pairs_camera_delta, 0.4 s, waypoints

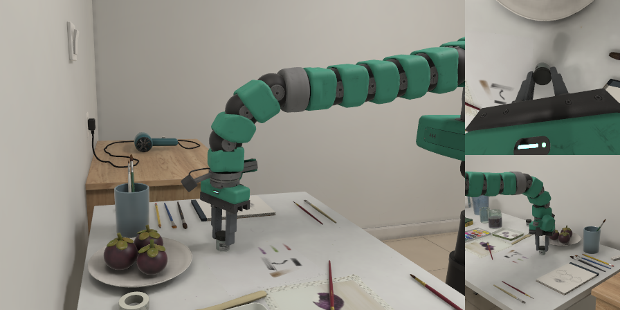R -20 179 824, -3 98 22, -69 -18 70, 32. Camera 385, 3 -98 -22

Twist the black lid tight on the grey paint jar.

position x=+0 y=+1 z=+1 grip=+15
